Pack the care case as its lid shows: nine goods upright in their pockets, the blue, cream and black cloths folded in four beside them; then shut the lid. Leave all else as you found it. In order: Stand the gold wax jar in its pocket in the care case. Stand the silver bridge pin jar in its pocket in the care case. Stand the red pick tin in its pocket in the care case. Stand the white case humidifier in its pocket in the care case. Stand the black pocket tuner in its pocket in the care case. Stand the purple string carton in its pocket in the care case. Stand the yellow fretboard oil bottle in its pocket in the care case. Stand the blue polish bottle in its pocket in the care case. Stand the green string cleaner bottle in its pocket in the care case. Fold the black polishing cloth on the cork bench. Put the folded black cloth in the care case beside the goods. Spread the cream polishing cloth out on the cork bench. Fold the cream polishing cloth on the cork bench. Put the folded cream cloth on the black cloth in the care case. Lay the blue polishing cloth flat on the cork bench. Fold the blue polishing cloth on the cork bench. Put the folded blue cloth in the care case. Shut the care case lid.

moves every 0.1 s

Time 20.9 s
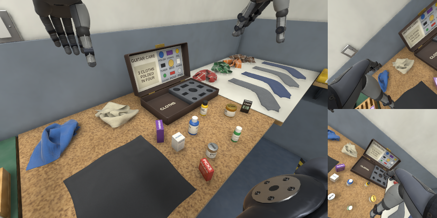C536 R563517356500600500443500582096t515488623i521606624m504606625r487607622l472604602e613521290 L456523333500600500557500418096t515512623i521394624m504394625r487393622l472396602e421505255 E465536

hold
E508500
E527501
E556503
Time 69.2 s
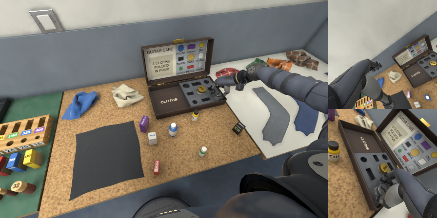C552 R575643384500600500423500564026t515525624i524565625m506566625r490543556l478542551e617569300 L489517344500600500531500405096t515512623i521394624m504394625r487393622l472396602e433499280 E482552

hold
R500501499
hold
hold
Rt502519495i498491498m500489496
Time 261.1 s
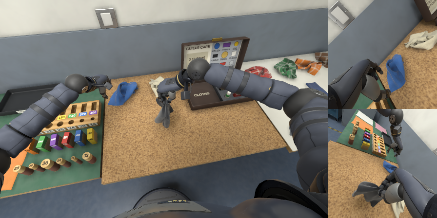C555 R504627347500600500405500532000t514541623i517554624m507545563r490543556l478541551e599580306 L430637373501599513491514401032t515486624i515421625m506456574r490460566l479461560e389593271 E492555

R514497505500510500500
R510498504500508500500
R505499502
hold
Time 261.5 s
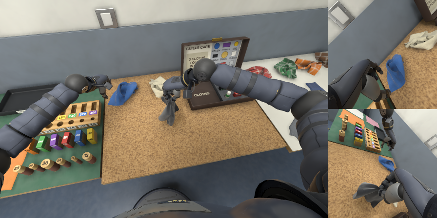C555 R509626349500600500410500543000t514541623i517554624m507545563r490543556l478541551e602579304 L430637373501599513491514401032t515486624i515421625m506456574r490460566l479461560e389593271 E492555

hold
hold
hold
hold
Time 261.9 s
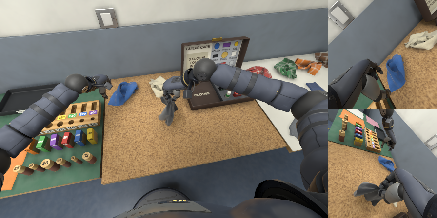C555 R509626349500600500410500543000t514541623i517554624m507545563r490543556l478541551e602579304 L430637373501599513491514401032t515486624i515421625m506456574r490460566l479461560e389593271 E492555

hold
hold
hold
hold
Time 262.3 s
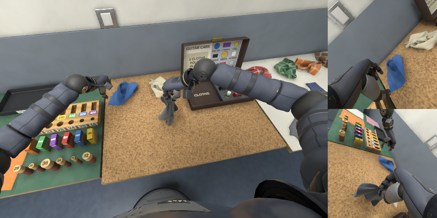C555 R509626349500600500410500543000t514541623i517554624m507545563r490543556l478541551e602579304 L430637373501599513491514401032t515486624i515421625m506456574r490460566l479461560e389593271 E492555

R508500499500497500500e507494497
R517501497500493500500
R528502495500488500500
R535504494500484500500
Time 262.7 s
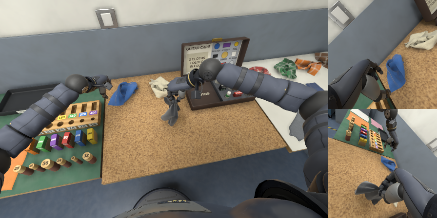C555 R515627348500600500406500533000t514541623i517554624m507545563r490543556l478541551e607577301 L430637373501599513491514401032t515486624i515421625m506456574r490460566l479461560e389593271 E492555

R538504494500483500500
R538504494500482500500
R538503493500482500500
R538504493500482500500
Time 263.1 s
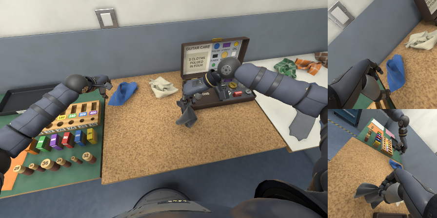C555 R531628345500600501400500508000t514541623i517554624m507545563r490543556l478541551e615575294 L430637372501599513491514401032t515486624i515421625m506456574r490460566l479461560e389593271 E492555

R537503494500482500500i506472484
R535504494499483500500
R525506495500487500500
R514509496500492500500
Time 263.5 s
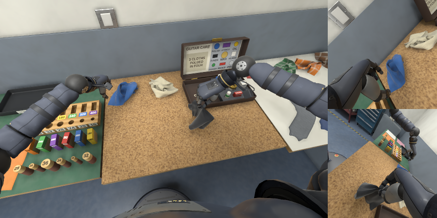C555 R545630343499600501401499485000t514541623i516554624m507545563r490543556l478541551e619574290 L430637373501599513491514401032t515486624i515421625m506456574r490460566l479461560e389593271 E492555

R503513497500496499500
R495515498
R490516498
R489515498
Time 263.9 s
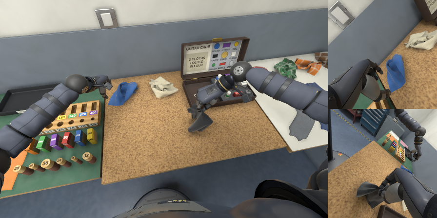C555 R545636342500600500402500482000t514541623i516554624m507545563r490543556l478541551e618576290 L430637373501599513491514401032t515486624i515421625m506456574r490460566l479461560e389593271 E492555

R488514498500500499500
R488513498500500497500e492504508
R486513498501500496500e492503508
R485512498501500497500e491504508
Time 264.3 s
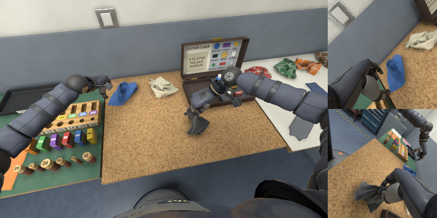C555 R539642341503600501402503482000t514541623i516554624m507545563r490543556l478541551e615578293 L430637373501599513491514401032t515486624i515421625m506456574r490460566l479461560e389593271 E492555

R485512497501500497500
R486512497501500496500
R486512497501500497500
R486511498501500497500
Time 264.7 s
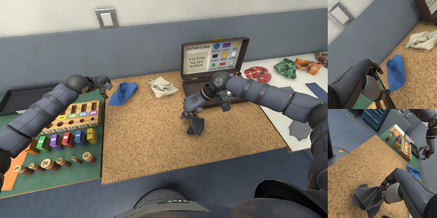C555 R533647340508600502402508482000t514541623i516554624m507545563r490543556l478541551e611581296 L430637373501599514491514401032t515486624i515421625m506456574r490460566l479461560e389593271 E492555

R486512497501500497500
R485512497501500496500
R485512498501500496500
R485511498501500496500
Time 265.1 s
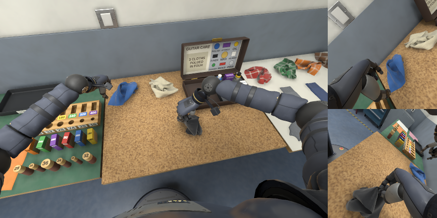C555 R528652339513599503403513482000t514541623i516554624m507545563r490543556l478541551e605584299 L430637373501599513491514401032t515486624i515421625m506456574r490460566l479461560e389593271 E492555

R486511498501500496500
R485511497501500496500
R485511497501500496500
R484510497501500496500
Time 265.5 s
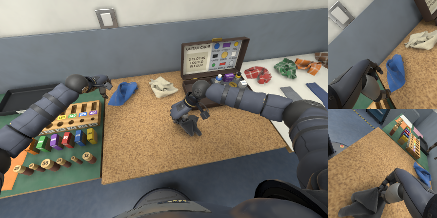C555 R521657338520598504404520482000t514540623i516554624m507545563r490543556l478541551e599587302 L430637373501599513491514401032t515486624i515421625m506456574r490460566l479461560e389593271 E492555

R484509497501500495500
R484509497501500495500
R484510497501500495500i506472485
R484510496501500495500
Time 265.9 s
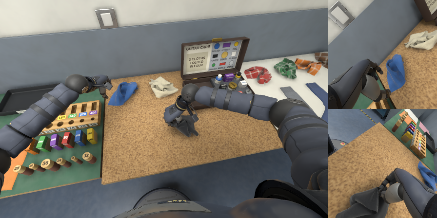C555 R515661337527596505405527482000t514540623i516554624m507545563r490543556l478541551e592589306 L430637373501599513491514401032t515486624i515421625m506456574r490460566l479461560e389593271 E492555

R484509497501500495500
R484508497501500494500
R486507497
R488506498501500498500
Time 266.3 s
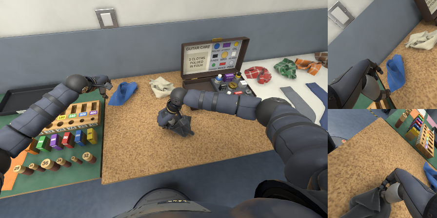C555 R508665336534594506408534483000t514540623i516554624m507545563r490543556l478541551e584592308 L430637372501599513491514401032t515486624i515421625m506456574r490460566l479461560e389593271 E492555

R489504498501500498500e489500505
R490503497501500498500
R491502498
R494502499500500499500
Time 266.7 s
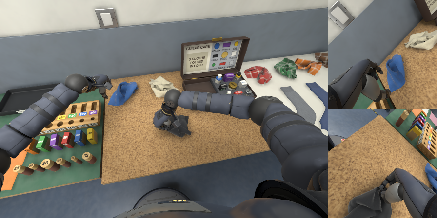C555 R504666335536593507408537483000t514540623i516554624m507545563r490543556l478541551e579592310 L430637372501599513491514401032t515486624i515421625m506456574r490460566l479461560e389593271 E492555

R497501499
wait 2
R500500500
Rt505527487i505475487
Rt504522491i504480491l500501499
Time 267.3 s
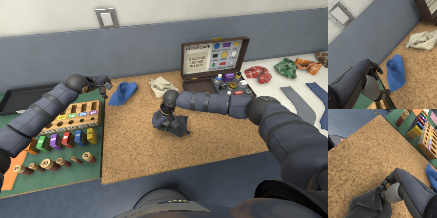C555 R503666335536593507409537483000t514540623i517554624m507545563r490543556l478541551e578592310 L430637373501599513491514401032t515486624i515421625m506456574r490460566l479461560e389593271 E492555

R500499500t503519492i503483492
Rt503514495i502488495m500500502r500499502l500499501
R500498500500500501500t502502499i499498499m500499506r500498506l501498505
R500498500t501493501i496507501m500500508r500498505l501498505
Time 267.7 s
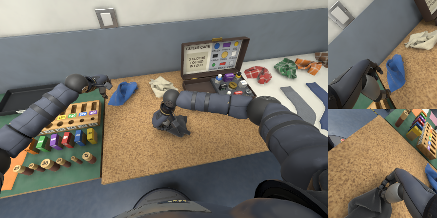C555 R503666335536593507408536483000t513539623i517554624m507544567r490541560l478540554e578592310 L430637373501599513491514401032t515486624i515421625m506456574r490460566l479461560e389593271 E492555

R500498499500500501500t503492501i498508501r500499507l501498507
R500498499500500501500t502488501i498512501m499501504r500499505l500499504
R500497500500500501500t500494500i498505500r500499503
R500497500500500501500t500494500i499506500m500500502r500500502l500500501
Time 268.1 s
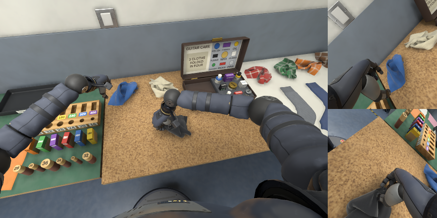C555 R503665335535594507408535483011t515529624i515564625m506545572r490540565l479539559e579592310 L430637373501599513491514401032t515486624i515421625m506456574r490460566l479461560e389593271 E492555

R500496500499500502500i500503500m500499501r500500501
R500492500499500505500t500495500i500506500m500499501
R501487500499500508500i500504500m500499501
R502483501498500509500t500495500i500505500
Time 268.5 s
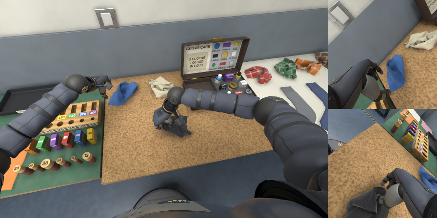C555 R503661335527596506405527483017t515524624i515570625m506544574r490540566l479539559e583591309 L430637373501599513491514401032t515486624i515421625m506456574r490460566l479461560e389593271 E492555

R503481502498500509500t500496500
R504479506498502509500t500495500i500504500
R506478511499504509500i500504500
R507477516499506509500
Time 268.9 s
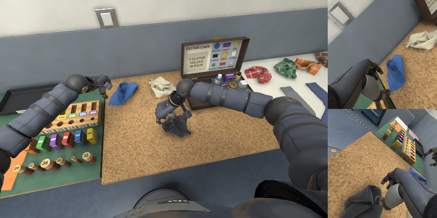C555 R504653337515599503402516485024t515520624i515574625m506544574r490540566l479539559e590589307 L430637373501599513491514401032t515486624i515421625m506456574r490460566l479461560e389593271 E492555

R509477520499508508500t500498500
R510476522499508508500
R509477521499508507500i500501500
R507481517499507506500
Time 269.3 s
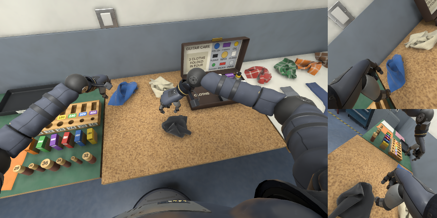C555 R508642347503600500400503497027t515518624i515576625m506544574r490540566l479539559e595586306 L430637373501599513491514401032t515486624i515421625m506456574r490460566l479461560e389593271 E492555

R505486513500505504500
R503492507500502502500
hold
hold
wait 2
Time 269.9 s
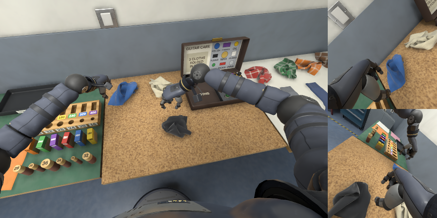C555 R509639349500600500400500500027t515518624i515576625m506544574r490540566l479539559e596585305 L430637373501599513491514401032t515486624i515421625m506456574r490460566l479461560e389593271 E492555

hold
R499500499
hold
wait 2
R508499500500504500500 L507499496500501500500
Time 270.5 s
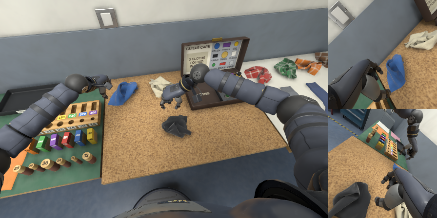C555 R509639349500600500400500500027t515518624i515576625m506544574r490540566l479539559e596585305 L430637373501599513491514401032t515486624i515421625m506456574r490460566l479461560e389593271 E492555

R517498500500508500500e517493492 L516498491500502500500t500498500i500501500
R528496500500512500500 L526498485499503500500t500499500
R535495500500515500500 L532497482499504500500t500498500
R539495500500517500500 L535496480498504500500t500500501e504503502
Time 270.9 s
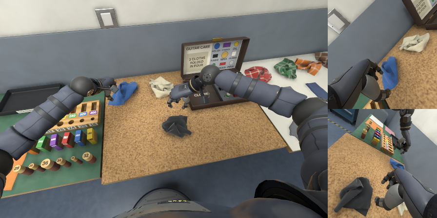C555 R519638349500600500401500517027t515518624i515576625m506544574r490540566l479539559e606582300 L440636367502599513487513402031t515485624i515422625m506456574r490460566l479461560e390595270 E492555

R538495500500517500500 L535496480498504501500t500499500i500501500e505502503
R537495500500517500500 L534497480498504500500t500501500
R537495500500516500500 L534497480498504500500t500499500
R538495500500516500500 L534497480498504500500
